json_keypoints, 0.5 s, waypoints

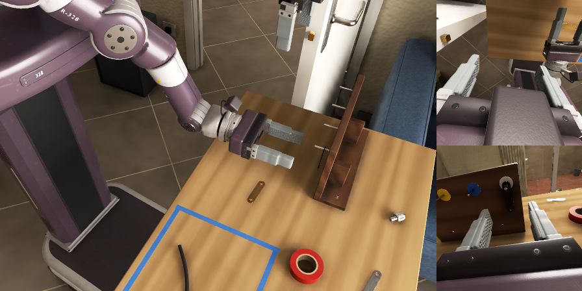R 537 142 106, 99 12 -3, 12 -99 0, 60. L 446 293 270, 0 0 -100, 0 -100 0, 94. Base. Camera 674 -374 702, -34 56 -75, 85 53 1
{"right": {"points": [417.7, 127.1, 109.6, 531.7, 181.8, 105.5, 541.7, 102.3, 105.6]}, "left": {"points": [446.6, 293.4, 389.7, 446.3, 236.2, 269.8, 446.3, 350.2, 269.6]}, "base": [0.0, 0.0, 0.000]}

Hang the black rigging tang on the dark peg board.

{"right": {"points": [359.9, 119.8, 123.8, 474.2, 173.9, 120.0, 483.8, 94.5, 120.3]}, "left": {"points": [446.5, 293.3, 389.7, 446.2, 236.2, 269.8, 446.2, 350.2, 269.7]}, "base": [0.1, 0.0, 0.001]}
